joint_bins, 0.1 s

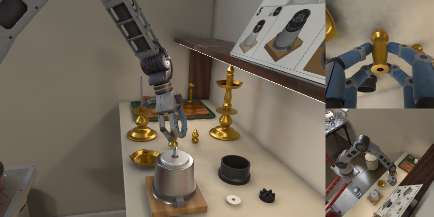R joints 60 37 107 -35 33 7, 512 -538 58, -21 -27 -94, 79 -61 0, 21, tips 19 -18 147, 18 19 147, -18 6 142, -18 -5 142. Torso joints 380. Base. Camera -249 -338 426, 93 -18 -33, -19 -98 2

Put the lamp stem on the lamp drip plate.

128 127 127 129 129 126 12 128 128 128 128 128 128 128 128 128 128 128 128 128 128 128 128
